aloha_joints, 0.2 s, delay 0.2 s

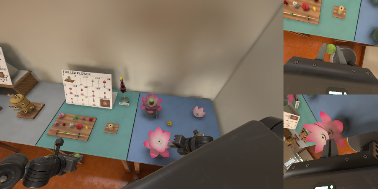R joints -35 27 8 126 -50 -37 -61, 269 -273 919, 46 37 -81, -62 -52 -59, 3. L joints 22 40 -45 122 -72 -53 -84, 401 197 959, 36 -26 -90, -58 -82 0, 29. Torso joints 945. Base. Head -24 50. Camera 120 -31 1637, 59 -26 -77, -41 -91 0
[0.376, 0.702, -0.787, 2.134, -1.257, -0.918, -1.469, 0.26, -0.616, 0.470, 0.141, 2.204, -0.881, -0.645, -1.073, 0.03, 0.945, 0.000, 0.000, 0.000, -0.420, 0.874]

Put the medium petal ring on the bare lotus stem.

[0.376, 0.702, -0.787, 2.134, -1.258, -0.918, -1.468, 0.00, -0.618, 0.428, 0.136, 2.160, -0.842, -0.644, -1.143, 0.00, 0.945, 0.000, 0.000, 0.000, -0.419, 0.875]
